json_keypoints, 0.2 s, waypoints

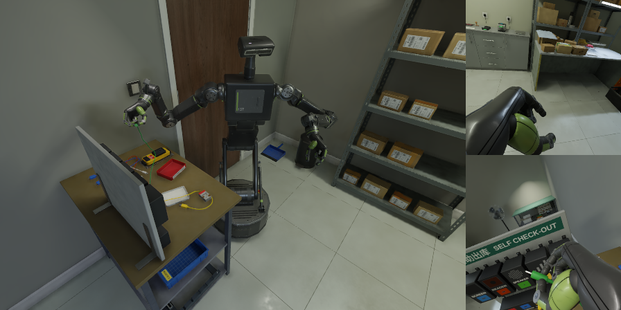R 401 -552 394, 80 28 -54, 33 -94 0, 1, tips 18 34 106, 18 56 108, 7 44 66, -10 42 60, -22 40 54. L 484 270 242, 55 -45 -70, -63 -77 0, 19, tips 15 -23 124, 15 -71 125, 7 -44 74, -10 -40 66, -22 -39 59. Base. Camera 1308 -200 909, -80 8 -60, 7 100 3
{"right": {"points": [305.6, -585.3, 458.4, 397.5, -541.7, 393.9, 404.6, -561.8, 394.0], "thumb": [18.5, 33.9, 106.4], "index": [18.5, 56.3, 108.3], "middle": [6.6, 44.1, 66.5], "ring": [-10.0, 42.2, 59.5], "little": [-21.8, 40.4, 54.0]}, "left": {"points": [418.0, 324.3, 326.0, 471.6, 255.2, 241.5, 496.6, 285.7, 241.6], "thumb": [14.9, -22.9, 124.0], "index": [15.0, -70.7, 125.2], "middle": [6.7, -43.8, 73.9], "ring": [-9.8, -40.0, 65.9], "little": [-21.6, -39.4, 59.5]}, "base": [0.0, 0.0, 0.000]}

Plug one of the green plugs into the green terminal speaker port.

{"right": {"points": [298.3, -578.5, 416.1, 389.6, -542.9, 346.1, 394.9, -562.3, 346.1], "thumb": [18.9, 35.9, 105.4], "index": [18.8, 53.2, 106.5], "middle": [6.6, 44.1, 66.7], "little": [-21.5, 40.4, 54.1]}, "left": {"points": [417.8, 324.5, 325.6, 471.5, 255.5, 241.1, 496.2, 285.7, 241.2], "thumb": [15.0, -23.0, 124.0], "index": [15.4, -70.9, 125.3], "middle": [6.6, -43.9, 74.1], "ring": [-9.9, -40.4, 65.8], "little": [-21.5, -39.4, 59.5]}, "base": [-0.1, 0.1, 0.000]}
